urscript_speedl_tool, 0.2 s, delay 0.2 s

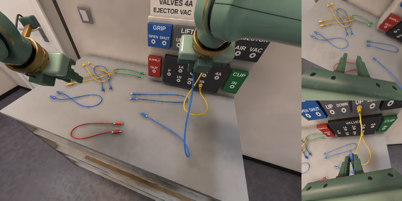R 132 206 334, 11 82 57, 98 0 -18, 13. L -240 232 317, 6 81 58, 100 0 -10, 28. Base. Head 0 46. Camera 1287, 0 72 69, 100 0 0

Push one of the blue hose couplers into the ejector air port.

speedl(in_tool([0.000, 0.000, 0.000, 0.00, 0.00, 0.00]), a=5) # right
rq_move(255) # right
speedl(in_tool([0.000, 0.000, 0.000, 0.00, 0.00, 0.00]), a=5) # left
rq_move(189) # left
set_base([0.000, 0.000, 0.00])
set_head([0.00, 0.00])
